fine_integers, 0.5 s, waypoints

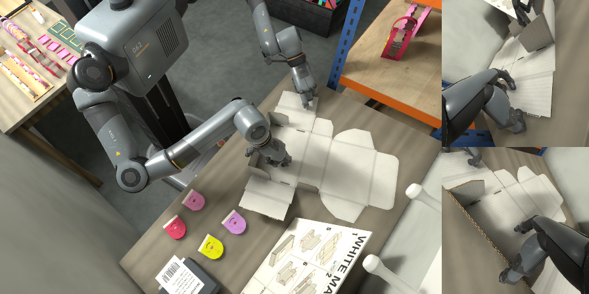R 537 -65 40, -31 -17 -94, 83 43 -35, 96, tips 17 -9 122, 29 104 124, 6 114 123, -13 40 67. L 531 231 3, 17 6 -98, -78 62 -9, 28, tips 18 -16 108, 27 -78 109, 6 -44 75, -13 -40 67. Base. Camera 741 -409 869, -37 32 -87, 82 55 -15
53743,-6537,4034,-15261,-25028,4655,9600,1676,-866,12153,2889,10435,12406,560,11382,12308,-1312,4039,6665,53083,23108,259,-12879,26619,-247,2847,1814,-1596,10760,2685,-7810,10882,560,-4376,7501,-1311,-4039,6680,0,0,0

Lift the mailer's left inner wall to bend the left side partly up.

53335,-6662,2542,-14856,-24635,5242,8815,1799,-809,12196,2885,10595,12320,560,10532,12671,-1320,4038,6674,53180,22907,1264,-13002,26622,-349,2733,2213,-1689,10731,2646,-7808,10896,560,-4377,7511,-1313,-4038,6690,-3,0,-1
